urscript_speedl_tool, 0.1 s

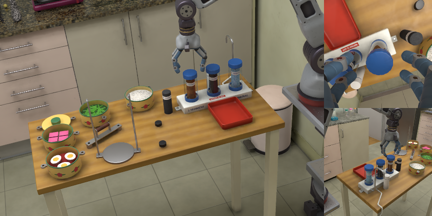R 16 965 1694, 0 100 0, -100 0 6, 78, tips 18 -47 146, 18 47 147, -18 47 147, -18 -47 146. Camera 2006, -5 56 83, 100 10 0

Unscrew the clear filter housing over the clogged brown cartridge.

speedl(in_tool([-0.013, 0.001, 0.003, 0.01, 0.00, 0.12]), a=5)
rq_move(98)
set_thumb([0.000, 0.011, 0.001])
set_index([0.000, 0.000, 0.000])
set_middle([0.000, 0.000, 0.000])
set_ring([0.000, 0.014, 0.000])
